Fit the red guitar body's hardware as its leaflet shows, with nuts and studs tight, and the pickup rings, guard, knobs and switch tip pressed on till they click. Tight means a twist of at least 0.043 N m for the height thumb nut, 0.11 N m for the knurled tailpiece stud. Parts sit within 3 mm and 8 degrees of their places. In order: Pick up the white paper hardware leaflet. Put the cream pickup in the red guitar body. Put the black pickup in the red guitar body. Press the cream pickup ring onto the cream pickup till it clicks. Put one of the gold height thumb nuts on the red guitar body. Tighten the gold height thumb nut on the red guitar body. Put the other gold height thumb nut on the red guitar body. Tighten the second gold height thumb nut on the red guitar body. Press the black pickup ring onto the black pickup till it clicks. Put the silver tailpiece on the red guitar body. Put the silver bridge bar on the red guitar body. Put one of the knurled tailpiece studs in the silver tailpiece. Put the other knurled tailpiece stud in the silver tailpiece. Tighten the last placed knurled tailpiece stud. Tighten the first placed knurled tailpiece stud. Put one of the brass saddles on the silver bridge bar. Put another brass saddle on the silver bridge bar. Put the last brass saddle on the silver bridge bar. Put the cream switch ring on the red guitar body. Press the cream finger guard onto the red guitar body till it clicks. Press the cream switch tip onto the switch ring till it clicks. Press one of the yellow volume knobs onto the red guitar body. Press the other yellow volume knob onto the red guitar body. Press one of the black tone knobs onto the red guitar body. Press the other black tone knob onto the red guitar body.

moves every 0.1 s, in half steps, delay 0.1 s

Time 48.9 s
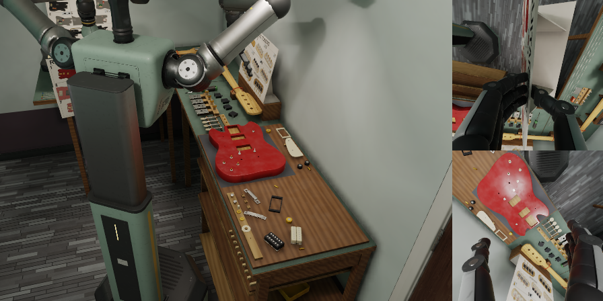C536 R512676645500600500405500532126t500425645i523574647m500574647r477574647e541588577 L350681691497600506457493590000t500509643i523493646m500493646r477494646e299601636

hold
hold
R502502499
R503508501501498504500
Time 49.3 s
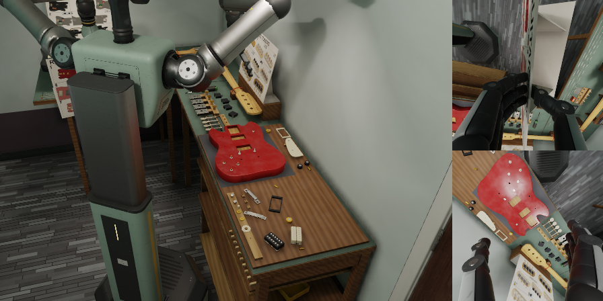C536 R513676645500600500405500532126t500425645i523574647m500574647r477574647e541588577 L350681691497600506457493590000t500509643i523493646m500493646r477494646e299601636

R506516498501494509500
R509524496502492511500
R512532497503492512500e530542495 Lt500480490r500514493
R514540496504492517500e535552491
